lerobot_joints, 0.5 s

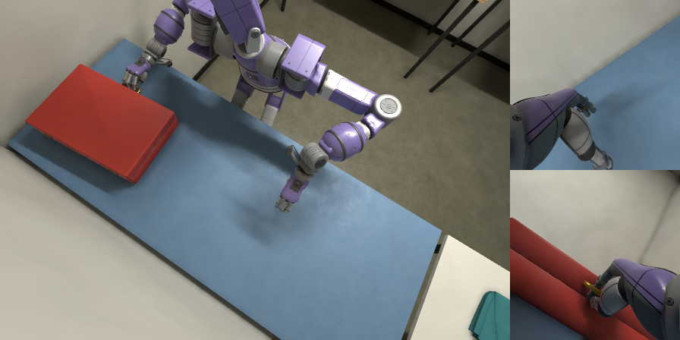R joints 135 142 -141 119 35 26 18, 310 -446 869, 77 0 -64, 64 0 77, 0, tips 14 46 120, 23 52 126, 3 49 124, -12 52 121. L joints 107 96 -82 130 64 -56 42, 430 351 929, -1 0 -100, -100 1 1, 84, tips 15 3 124, 21 -97 126, 4 -96 125, -13 -97 122. Torso joints 383. Base. Camera 725 295 1899, -32 -9 -94, -47 88 8
{"right_j1.pos": 135.2, "right_j2.pos": 142.5, "right_j3.pos": -140.6, "right_j4.pos": 119.3, "right_j5.pos": 35.1, "right_j6.pos": 25.9, "right_j7.pos": 18.5, "right_grip.pos": 0, "right_thumb_x.pos": 14.2, "right_thumb_y.pos": 45.6, "right_thumb_z.pos": 120.5, "right_index_x.pos": 22.7, "right_index_y.pos": 52.0, "right_index_z.pos": 125.5, "right_middle_x.pos": 3.1, "right_middle_y.pos": 49.3, "right_middle_z.pos": 123.9, "right_ring_x.pos": -12.5, "right_ring_y.pos": 51.7, "right_ring_z.pos": 120.7, "left_j1.pos": 107.2, "left_j2.pos": 95.6, "left_j3.pos": -82.4, "left_j4.pos": 129.9, "left_j5.pos": 64.2, "left_j6.pos": -55.9, "left_j7.pos": 41.9, "left_grip.pos": 88, "left_thumb_x.pos": 15.1, "left_thumb_y.pos": 2.9, "left_thumb_z.pos": 124.3, "left_index_x.pos": 21.3, "left_index_y.pos": -96.6, "left_index_z.pos": 125.5, "left_middle_x.pos": 4.0, "left_middle_y.pos": -95.8, "left_middle_z.pos": 124.8, "left_ring_x.pos": -13.0, "left_ring_y.pos": -96.5, "left_ring_z.pos": 122.1, "t1.pos": 382.9, "forward.pos": 0.0, "left.pos": 0.0, "turn_left.pos": 0.0}

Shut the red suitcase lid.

{"right_j1.pos": 134.8, "right_j2.pos": 142.3, "right_j3.pos": -140.3, "right_j4.pos": 119.5, "right_j5.pos": 35.6, "right_j6.pos": 25.7, "right_j7.pos": 18.3, "right_grip.pos": 0, "right_thumb_x.pos": 13.2, "right_thumb_y.pos": 40.9, "right_thumb_z.pos": 121.4, "right_index_x.pos": 22.2, "right_index_y.pos": 52.4, "right_index_z.pos": 126.3, "right_middle_x.pos": 2.3, "right_middle_y.pos": 53.0, "right_middle_z.pos": 126.1, "right_ring_x.pos": -12.6, "right_ring_y.pos": 51.9, "right_ring_z.pos": 120.7, "left_j1.pos": 107.3, "left_j2.pos": 95.6, "left_j3.pos": -82.3, "left_j4.pos": 130.0, "left_j5.pos": 64.3, "left_j6.pos": -56.1, "left_j7.pos": 41.9, "left_grip.pos": 88, "left_thumb_x.pos": 15.2, "left_thumb_y.pos": 3.5, "left_thumb_z.pos": 124.2, "left_index_x.pos": 21.3, "left_index_y.pos": -97.1, "left_index_z.pos": 125.4, "left_middle_x.pos": 4.0, "left_middle_y.pos": -96.5, "left_middle_z.pos": 124.8, "left_ring_x.pos": -13.0, "left_ring_y.pos": -96.7, "left_ring_z.pos": 122.1, "t1.pos": 381.9, "forward.pos": -0.1, "left.pos": 0.0, "turn_left.pos": 0.0}
